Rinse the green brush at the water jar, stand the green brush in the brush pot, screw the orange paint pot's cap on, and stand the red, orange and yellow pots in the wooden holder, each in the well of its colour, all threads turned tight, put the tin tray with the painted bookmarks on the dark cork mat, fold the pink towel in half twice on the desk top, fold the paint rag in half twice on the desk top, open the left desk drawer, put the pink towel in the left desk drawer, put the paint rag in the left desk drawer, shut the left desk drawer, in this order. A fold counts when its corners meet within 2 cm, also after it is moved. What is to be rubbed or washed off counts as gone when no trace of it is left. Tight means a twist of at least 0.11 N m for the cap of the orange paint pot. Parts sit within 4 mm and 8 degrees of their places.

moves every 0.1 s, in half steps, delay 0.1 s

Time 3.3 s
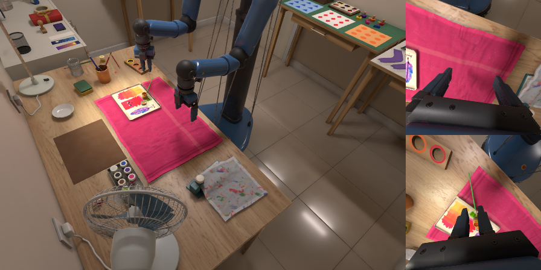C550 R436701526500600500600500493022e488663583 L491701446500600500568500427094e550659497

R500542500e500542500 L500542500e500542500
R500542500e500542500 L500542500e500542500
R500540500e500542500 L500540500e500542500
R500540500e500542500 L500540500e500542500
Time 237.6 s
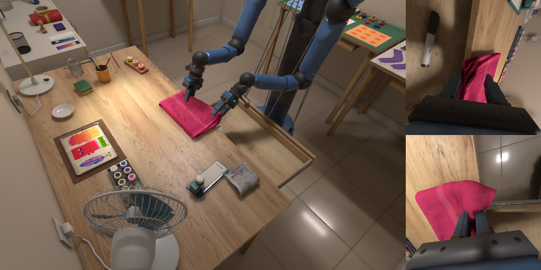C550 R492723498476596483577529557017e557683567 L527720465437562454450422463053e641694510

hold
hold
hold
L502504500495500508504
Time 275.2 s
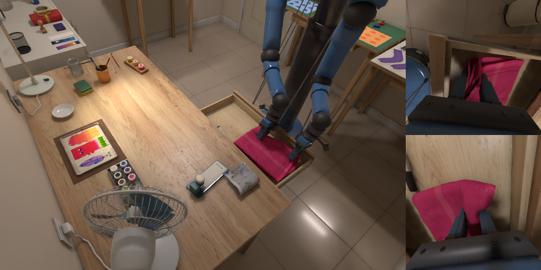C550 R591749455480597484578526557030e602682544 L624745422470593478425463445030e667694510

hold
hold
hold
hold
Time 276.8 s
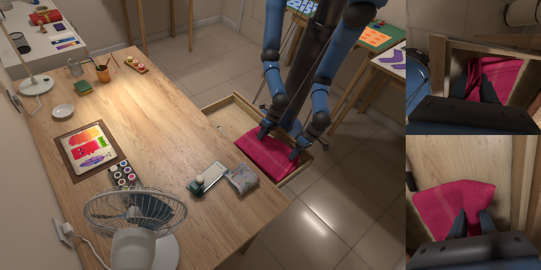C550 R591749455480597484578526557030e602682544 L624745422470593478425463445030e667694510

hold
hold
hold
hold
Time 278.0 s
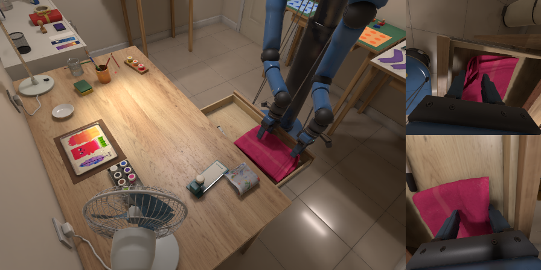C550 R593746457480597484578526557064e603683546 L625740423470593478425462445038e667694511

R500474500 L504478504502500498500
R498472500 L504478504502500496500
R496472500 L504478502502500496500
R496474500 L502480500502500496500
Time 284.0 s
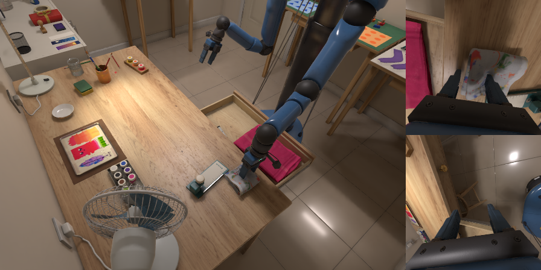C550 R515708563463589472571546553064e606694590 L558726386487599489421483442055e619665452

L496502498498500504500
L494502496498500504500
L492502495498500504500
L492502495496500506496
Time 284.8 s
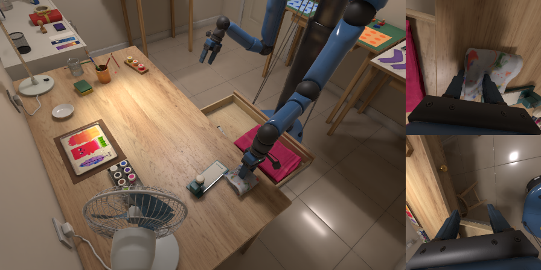C550 R515708563463589472571546553064e606694590 L556726384479597484422474443044e621667453

L494502496493500510500
L492500493493500510496
L492502495493500510500
L494502496496500506496
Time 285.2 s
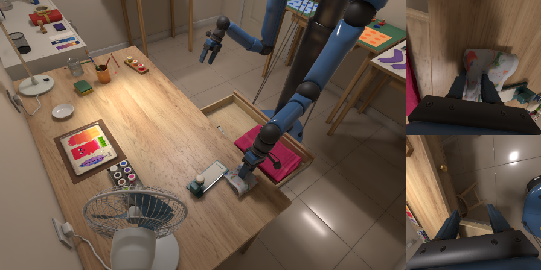C550 R515708563463589472571546553064e606694590 L555726383472594480424466444036e623670455

L496502498498500504500
L496500498498500502496
hold
L500500500500500500496
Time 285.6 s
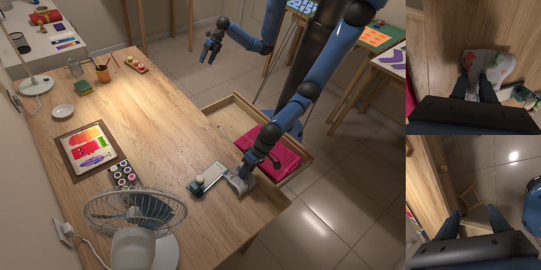C550 R515708562463589472571546553064e606694590 L554726383470593478425463445028e624671456

hold
L502502500500500500496
hold
L500500500500500500496
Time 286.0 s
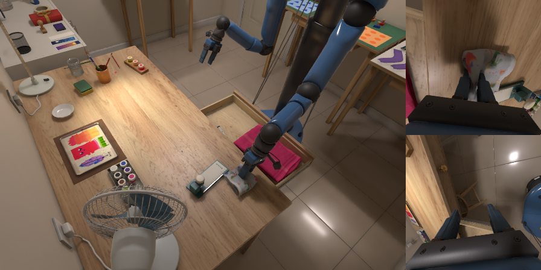C550 R515708563463589472571546553064e606694590 L554726383470593478425463445022e624671456

hold
L500502500500500500496
hold
L500502500500500498496
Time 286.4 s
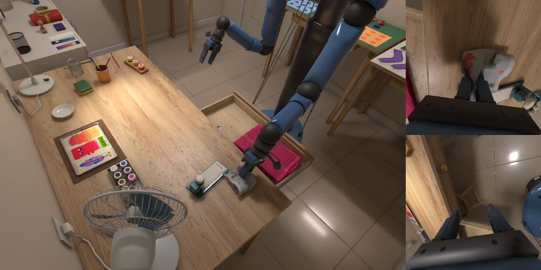C550 R515708563463589472571546553064e606694590 L554726383470593478425462445016e624671456

hold
L500502500500500500496
hold
L502502500500500500496
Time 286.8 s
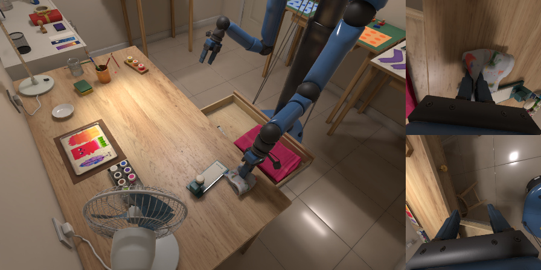C550 R515708563463589472571546553064e606694590 L554725383470593477425463445014e624671456

hold
L500502500500500500505
hold
hold
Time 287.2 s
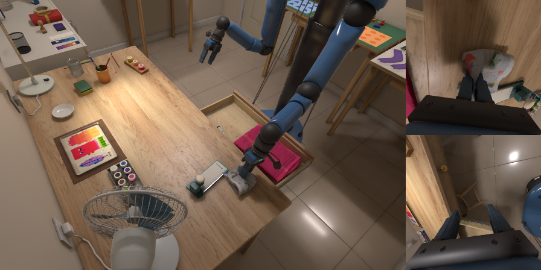C550 R515708563463589472571546553064e606694590 L554725383470593477425463445013e624671456

L506486502498500502500
L514468505496500506500
L523450512493500512500
L532438522491502515500
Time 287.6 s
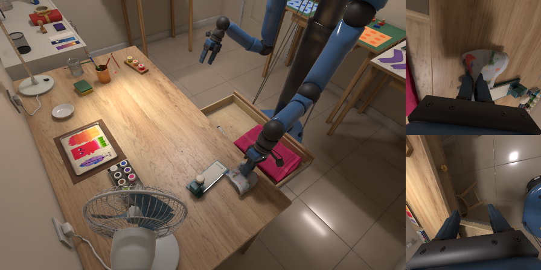C550 R515708562463589473571546553064e606694590 L557719384466591475427458446013e628675459

L542442533489500513500
L543454541491500511500
L538472555493500510500
L531486566495500508500
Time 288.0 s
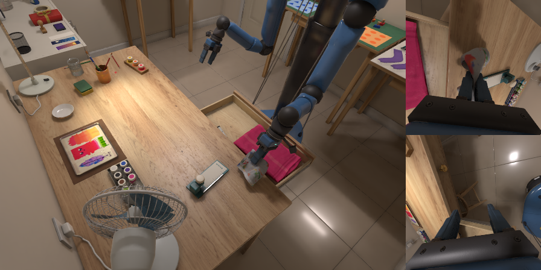C550 R515708562463589472571546553064e606694590 L565709392459586469431449449012e636683467

L523494576496500506500
L516496579498500504500
L510498581
L504500579500502502500
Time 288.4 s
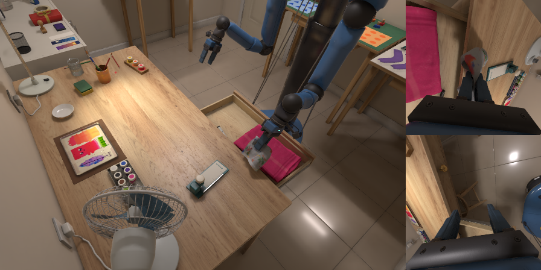C550 R515708562463589472571546553064e606694590 L570708409456583467433445450012e645690480

L500504578498502502500
L498508580498500502500
L494512580
L492514578500500502500
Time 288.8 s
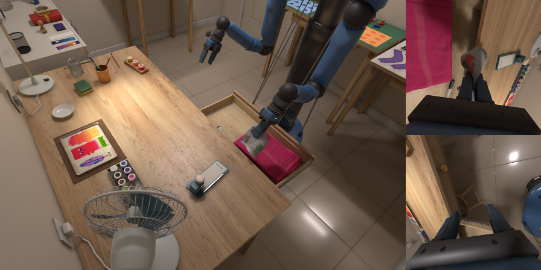C550 R515708562463589473571546553064e606694590 L570709426455583466433444451012e652693491

L488516577
L484518577
L483518575
L481520575
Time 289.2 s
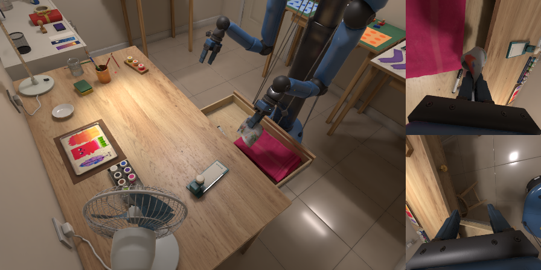C550 R515708562463589472571546553064e606694590 L567713444455582466434443451012e659694498

L477520575
L473520574500500502500
L469520572
L467518570
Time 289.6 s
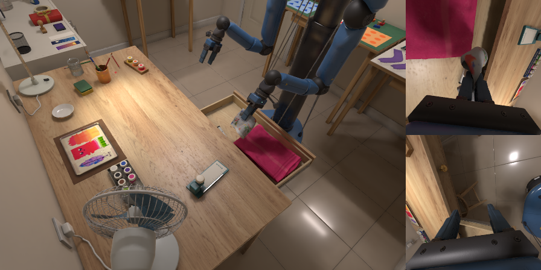C550 R515708562463589472571546553064e606694590 L561718462454582465434443451012e662694501

L463518570
L461518569
L461520567
L461522565
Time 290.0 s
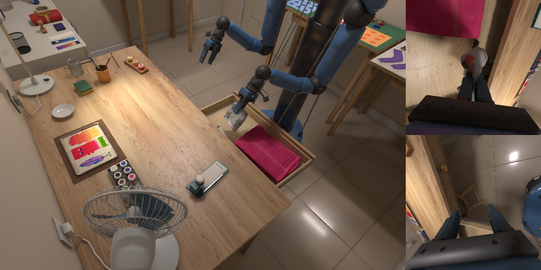C550 R515708562463589473571546553064e606694590 L553722476454582465434443451012e658694501

L461524563
L460526561
L462528555
L471528544
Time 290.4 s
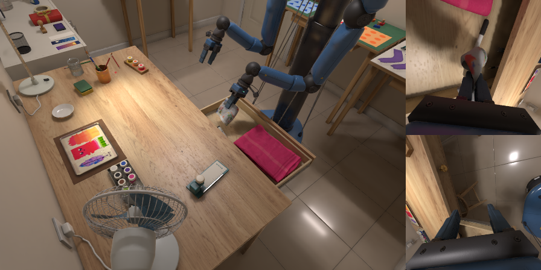C550 R515708562463589473571546553064e606694590 L544729491454582465434443451012e649693503

L480524531
L487516519
L493510510
hold
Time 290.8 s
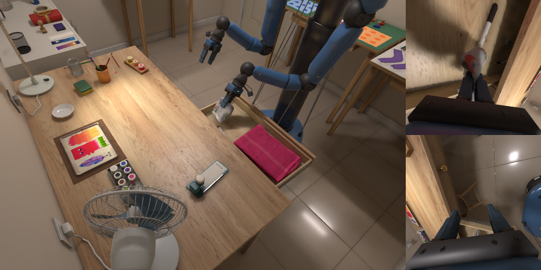C550 R515708562463589472571546553064e606694590 L540733496454582466434443451012e646692504

L498500500
hold
hold
hold
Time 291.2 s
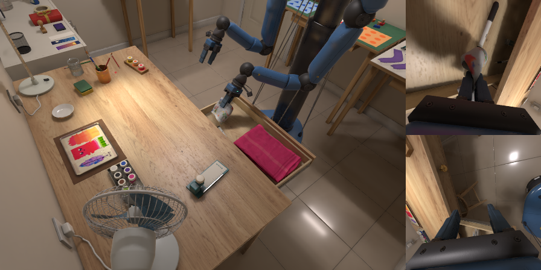C550 R515708562463589472571546553064e606694590 L540733496454582466434443451012e646692504

hold
L502506502
L504514506
L507522511500500498500
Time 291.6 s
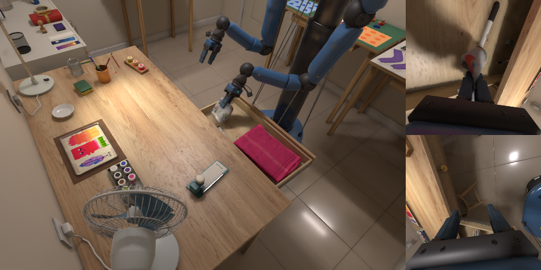C550 R515708562463589472571546553064e606694590 L540734496454582466434443451012e646692504

L513526515502502496500
L517524517504502494500
L521520520507500492500
L523518522507500490500
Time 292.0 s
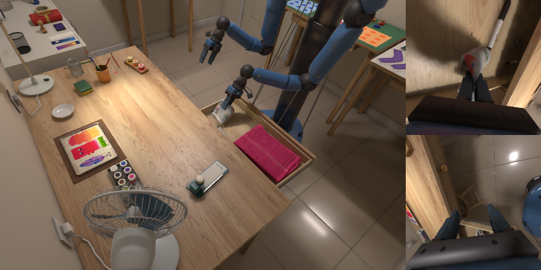C550 R515708562463589472571546553064e606694590 L543739499457584468432446451012e647693504

L523520522509500491500
L521518520509500489500
L519516517509500487500
L517516515509500487505
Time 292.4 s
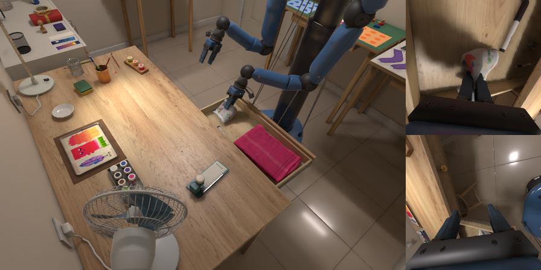C550 R515708562463589472571546553064e606694590 L548743504464589473428455447012e648693505

L515516515509500489500
L513516513509500489500
L513514511509500487500
L511514511509500489500
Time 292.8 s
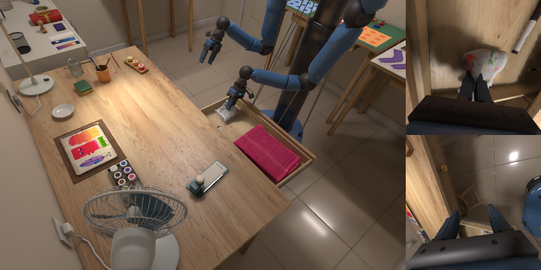C550 R515708562463589472571546553064e606694590 L551747507472594480424466445011e646692505

L509512511507500490500
L509508509505500492500
L508506507504500496500
L504504504502500498500
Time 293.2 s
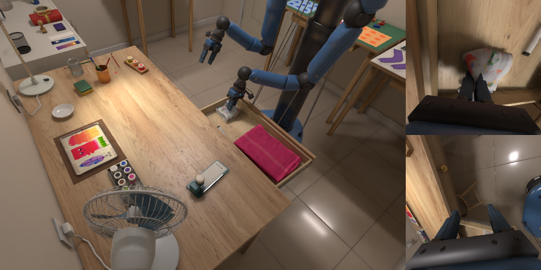C550 R515708562463589472571546553064e606694590 L553750509479596484422473443011e645692505

hold
L500500500
hold
hold
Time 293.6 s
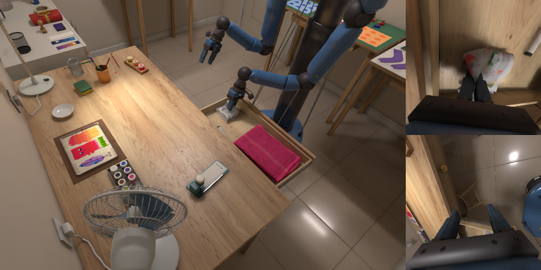C550 R515708562463589472571546553064e606694590 L554750509479596484422474443011e645692505

L502500500500500500517
hold
hold
hold
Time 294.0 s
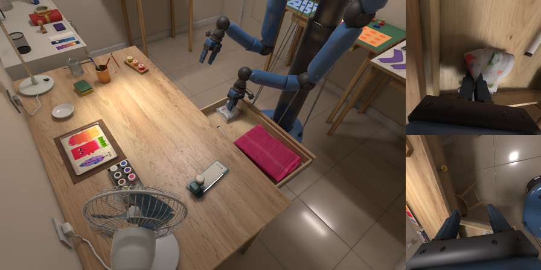C550 R515708562463589472571546553064e606694590 L554750509479596484422474443011e645692505

hold
hold
hold
hold
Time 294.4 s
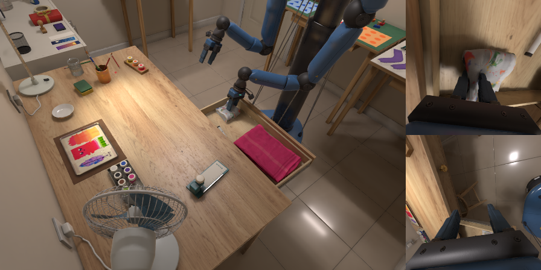C550 R515708562463589472571546553064e606694590 L554750509479596484422474443028e645692505

L502498502500500500517
L506494504
L510488507500498500512
L510480507
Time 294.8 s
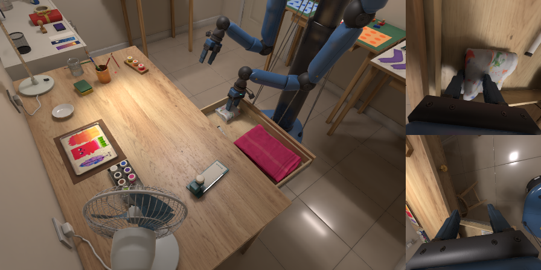C550 R515708562463589472571546553064e606694590 L555749510479596484422474443052e645692505

L508474507
L506472502
L502472500
L502472498
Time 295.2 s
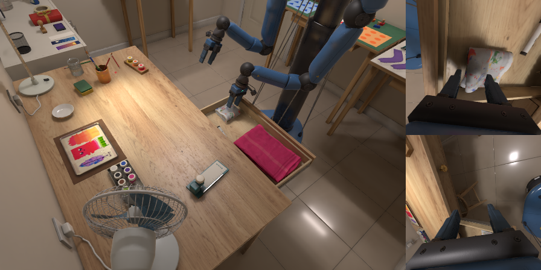C550 R515708562463589472571546553064e606694590 L556743511479596484422474443054e647692505

L502472498
L504472498
L504470496
L506472494500500502500
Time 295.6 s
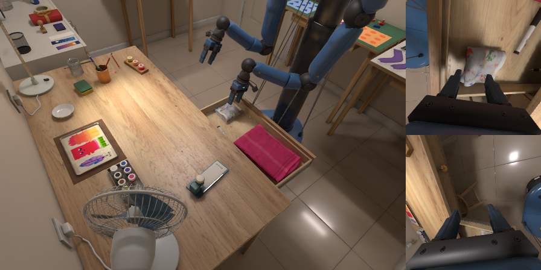C550 R515708562463589472571546553064e606694590 L557736510479596484423474443054e647692505

L506474494498500502500
L506476496498500502500
L504480498498500502500
L504488498498500502500
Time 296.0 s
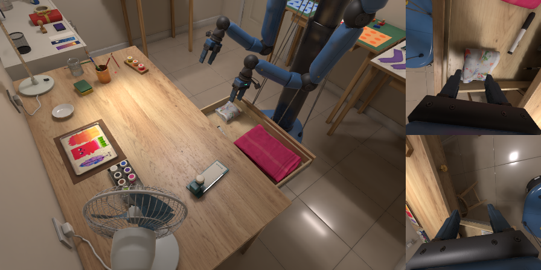C550 R515708562463589472571546553064e606694590 L558732510477596483423472443054e648693505

L502492498
hold
hold
hold
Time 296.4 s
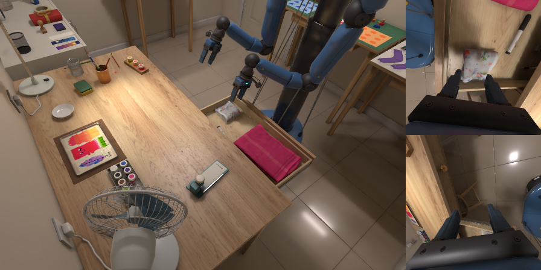C550 R515708562463589472571546553064e606694590 L558730509477596482423471443054e648693505

L494502502502500498504
L488506503502500496510
L480510505504500494500
L476514504507500492511
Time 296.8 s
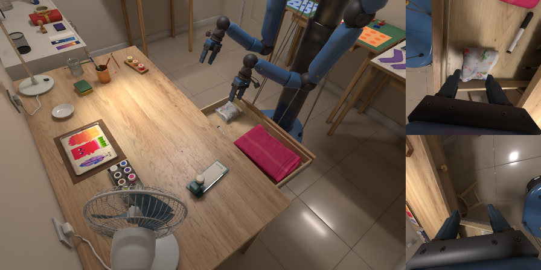C550 R515708562463589472571546553064e606694590 L557731510479596484423473443064e646692505

L472516504507502492500
L474518504507502492505
L476520504507500490500
L477520506507500490500
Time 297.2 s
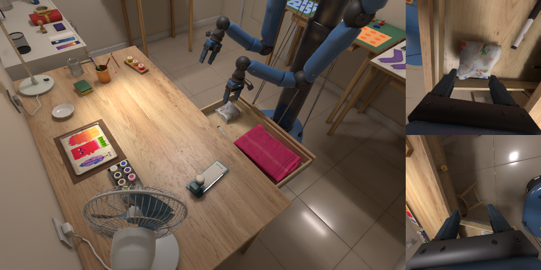C550 R515708562463589472571546553064e606694590 L551735511485598489421481442074e639690505

L480522505507500490500
L480524503509500491504
L482524503509500491500
L486526503507500490500
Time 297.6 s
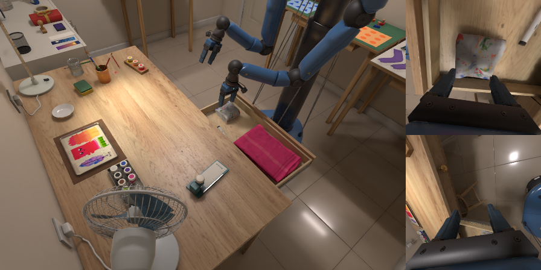C550 R515708563463589472571546553064e606694590 L546741512493600495420491441078e630688506

L492530503507500492500
L496532502504500494500
L498528500504500496500
L498524500502500496500
